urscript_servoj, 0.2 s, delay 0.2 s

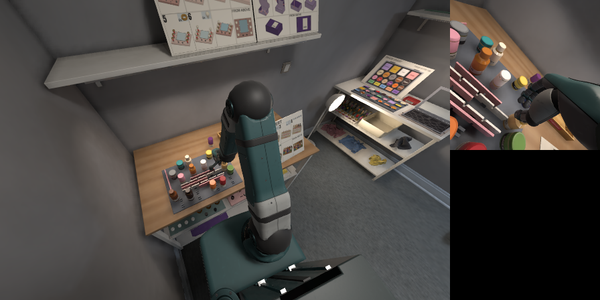R joints -1 31 134 -22 -8, 507 17 127, 1 -9 -100, 99 13 0, 14, tips 15 32 124, 24 62 125, 6 61 125. Torso joints 713. Base. Head -19 51. Camera 12 148 860, 60 -21 -77, -33 -94 0
servoj([-0.0143, 0.5395, 2.3401, -0.3890, -0.1421])
rq_move(217)
set_thumb([0.015, 0.032, 0.124])
set_index([0.024, 0.062, 0.125])
set_middle([0.006, 0.061, 0.125])
set_torso([0.713])
set_base([0.000, 0.000, 0.0000])
set_head([-0.3356, 0.8830])

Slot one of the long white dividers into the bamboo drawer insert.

servoj([-0.0139, 0.6488, 2.3131, -0.4708, -0.1422])
rq_move(216)
set_middle([0.006, 0.062, 0.125])
